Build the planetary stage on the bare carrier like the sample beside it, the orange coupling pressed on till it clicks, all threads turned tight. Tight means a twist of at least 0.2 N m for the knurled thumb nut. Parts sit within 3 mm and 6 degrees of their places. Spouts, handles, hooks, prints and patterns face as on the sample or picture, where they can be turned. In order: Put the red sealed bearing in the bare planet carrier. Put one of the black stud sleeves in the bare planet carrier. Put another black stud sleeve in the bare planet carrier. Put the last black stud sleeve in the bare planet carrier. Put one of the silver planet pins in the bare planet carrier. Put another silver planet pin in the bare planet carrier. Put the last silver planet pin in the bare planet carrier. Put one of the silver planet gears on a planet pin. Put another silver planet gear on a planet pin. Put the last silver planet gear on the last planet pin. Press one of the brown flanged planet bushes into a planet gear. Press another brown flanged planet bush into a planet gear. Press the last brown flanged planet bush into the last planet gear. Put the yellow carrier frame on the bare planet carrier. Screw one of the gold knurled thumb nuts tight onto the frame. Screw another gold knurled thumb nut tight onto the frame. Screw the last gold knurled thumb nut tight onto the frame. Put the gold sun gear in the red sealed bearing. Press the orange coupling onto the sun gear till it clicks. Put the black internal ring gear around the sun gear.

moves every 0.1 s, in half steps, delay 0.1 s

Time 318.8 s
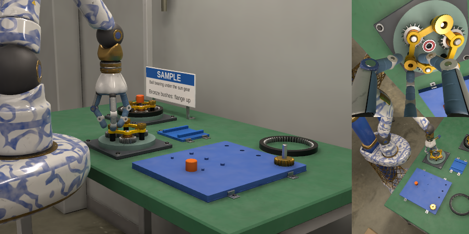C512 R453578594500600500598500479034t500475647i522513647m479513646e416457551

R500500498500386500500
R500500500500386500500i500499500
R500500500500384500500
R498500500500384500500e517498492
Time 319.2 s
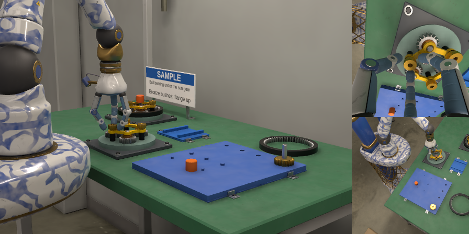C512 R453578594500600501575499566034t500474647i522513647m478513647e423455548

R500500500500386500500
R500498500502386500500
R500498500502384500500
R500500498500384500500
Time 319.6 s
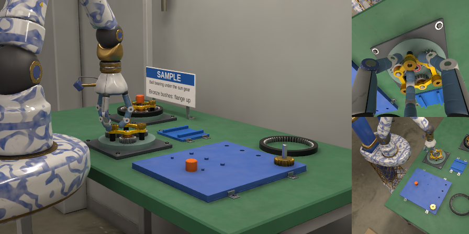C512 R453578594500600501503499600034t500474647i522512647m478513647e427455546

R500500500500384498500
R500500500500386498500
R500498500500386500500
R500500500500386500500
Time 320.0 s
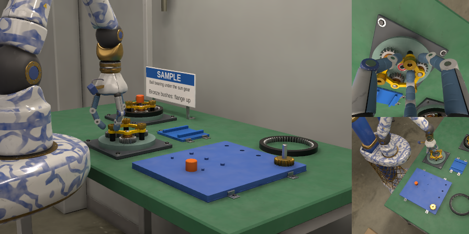C512 R453578594500600501436500577034t500474647i522512647m478513647e430455544

R500500500502384500500
R500500500502384500500e515500492
R500498500500386498500
R500500500500386498500
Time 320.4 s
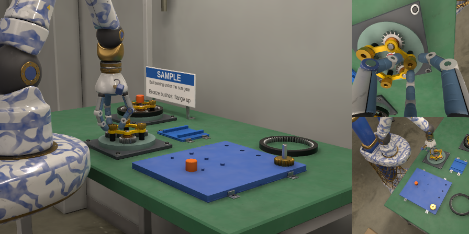C512 R453578594500600501400499504034t500474647i522512647m478513647e435455542

R500500498500384500500
R500500498502384500500
R500500500502392500500
R500500500500432500500
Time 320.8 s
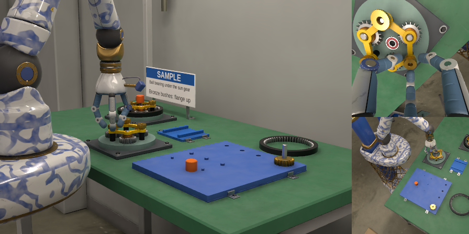C512 R453578594500600501436500424034t500474647i522512647m478513647e440456540

R500500500500474500500
hold
R500498500
Rt500504500i497498500m502498500
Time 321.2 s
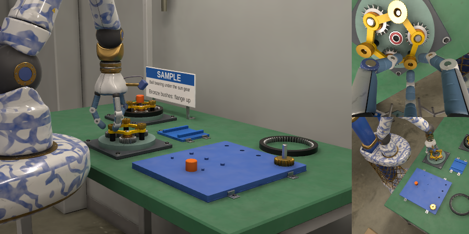C512 R453578594500600501445500416034t500474647i522512647m478513647e441456539

R500500500500504500500t500506500i495497500m504497500
R500500500500512500500t500506500i495497500m504497500
R500500500500524500500t500506500i494497500m504498500
R500498500500538500500t500501500i498500500m504498500
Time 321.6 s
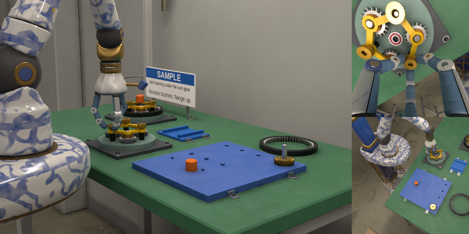C512 R453578594500600501438500422024t500480647i518510648m482510647e441456540

R498500500500568500500i499500499m505498500
R498500500498598500500t500503498i496498498m501499499
R500500500498612502500t500511496i487493494m509494495
R500500498500616502500t500518491i478488488m516489489
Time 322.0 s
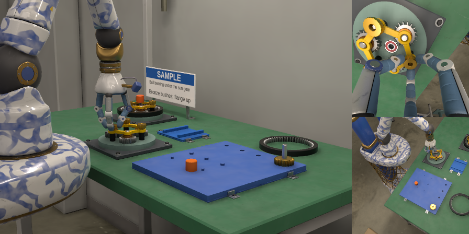C512 R453578594500600501404500472022t500481647i517509647m485509646e437455541

R500498498500616500500t500523488i473485483m522486485
R500498500498616500500t500522489i475485484
R500498500498616502500
R498498500500616502500t500521489
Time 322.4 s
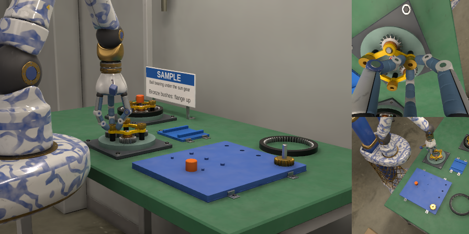C512 R453578594500600500415499552020t500482647i515509647m485508646e433455543

R498498500500616500500e470498512
R498498500500616500500
R498498500500616500500
R498498500500616502500i477484484
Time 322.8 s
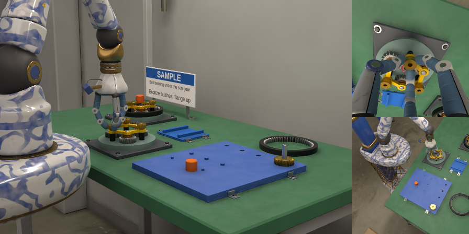C512 R453579594500600501471499596019t500482647i515509647m485508646e429455545

R498498500498616502500
R498498500498616502500
R498498500500616500500
R498498500500616500500
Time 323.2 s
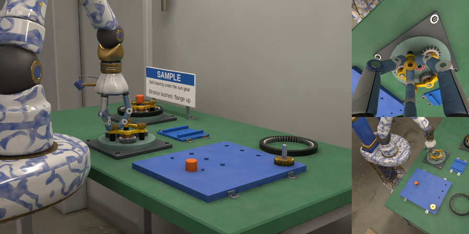C512 R453579594500600500552500586020t500482647i515509647m485508646e425455547

R498498500500616500500
R498498500500616502500
R498498502500616502500i477483484m523487485
R498498502500616502500e468506516
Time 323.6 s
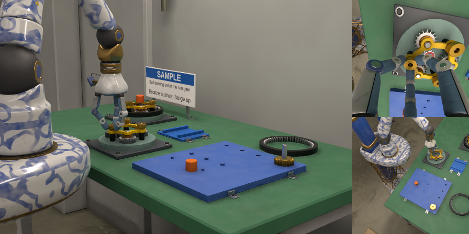C512 R453579594500600501598500519019t500482647i515509647m485509646e420456549

R500498502500618500500
R500498502500616500500
R500496502500616500500
R500498502500616502500
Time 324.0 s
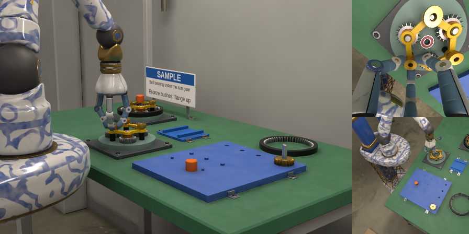C512 R453579594500600501580501440020t500482647i516508647m486510646e414457553

R500498502500616502500
R500496502498616500500m521484485
R500498500498616500500
R502498502500610500500i474488484m519482485
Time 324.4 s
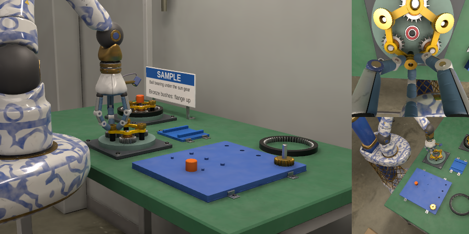C512 R453579594500600500510500400020t500483646i518505647m487512646e408459556

R502496500500572500500i473490484m517480486
R502498500500528500500
R500500500500500500500i471492484m516478486
Ri471493484m515477485
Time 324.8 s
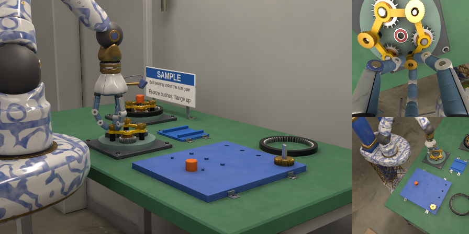C512 R453579594500600501469501405020t500482647i518504647m488513646e404461558

hold
Rm515476485
hold
Rt500519490i473491485m516477485
R500498500500498500500t500510496i486496494m509491494
R500498500500494500500t500499500i499500500m500500501
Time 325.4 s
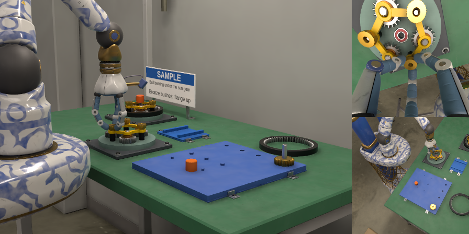C512 R453579594500600501472501404020t500482647i518506647m488513646e404461558

R500500500500482500500i501500500m499500500
R500500498500470500500t500499500i501501500m498500500
R500500498500468500500t500498499i501501499m498500499
R500500500500474500500t500497499i502502499m497501499
